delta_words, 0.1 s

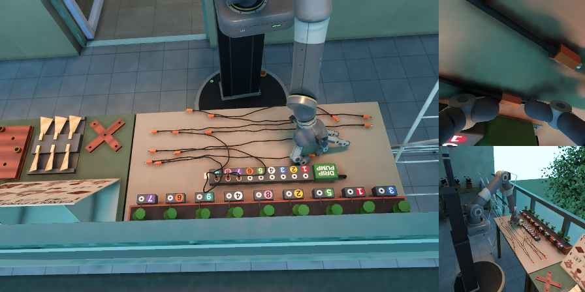R 284 1002 402, 28 90 -34, 88 -9 47, 26, tips 0 -26 157, 30 125 157, 0 24 160, -30 124 158. Base. Camera 1009, -6 91 41, 100 7 0

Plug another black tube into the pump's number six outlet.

R left 3 away 11 tipaway 2 ccw 8 tipleft 1 open 1t500499500i500500500m500500500r500502499 B500500500
